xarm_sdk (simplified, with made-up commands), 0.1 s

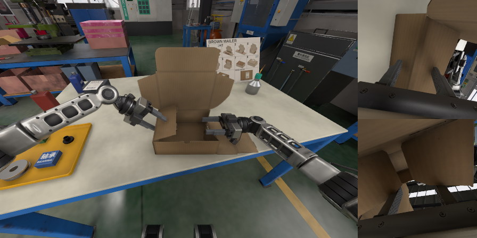R 469 -116 90, -3 100 1, -100 -3 9, 68. L 479 88 93, 8 -71 -70, 1 -71 71, 65. Base. Head 0 43. Camera 121 1 448, 73 0 -68, 0 -100 0
right.set_servo_cartesian([469.3, -115.8, 89.8, 80.8, 85.0, 172.5])
right.set_gripper_position(523)
left.set_servo_cartesian([478.8, 88.5, 92.9, 134.8, -2.6, 3.8])
left.set_gripper_position(504)
base.move(0.0, 0.0, 0.0)
head.move(-0.1, 42.9)

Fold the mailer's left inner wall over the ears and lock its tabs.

right.set_servo_cartesian([468.6, -117.2, 78.0, 90.0, 84.5, 181.6])
right.set_gripper_position(530)
left.set_servo_cartesian([480.2, 81.6, 81.1, 143.9, -4.3, 4.6])
left.set_gripper_position(535)
base.move(0.2, 0.1, 0.0)
head.move(0.1, 42.8)
